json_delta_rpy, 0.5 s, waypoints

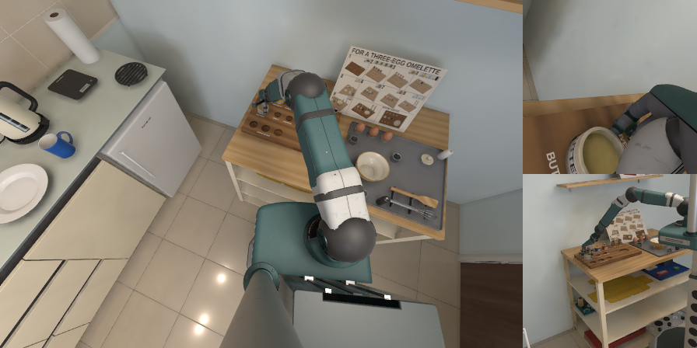R 727 237 907, 0 0 -100, 95 31 0, 35, tips 16 11 125, 15 78 125, 7 45 63. Base. Camera -2 179 1727, 39 4 -92, 10 -100 0

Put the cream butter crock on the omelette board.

{"arm": {"position": {"x": 0.0, "y": 0.1, "z": 1.9}, "rotation": {"roll": 0.1, "pitch": 0.1, "yaw": 0.1}, "grip": 0.49, "thumb": {"thumb_x": 0.0, "thumb_y": -9.2, "thumb_z": -0.1}, "index": {"index_x": 0.0, "index_y": 11.9, "index_z": 0.1}, "middle": {"middle_x": 0.0, "middle_y": -1.0, "middle_z": 2.0}}}
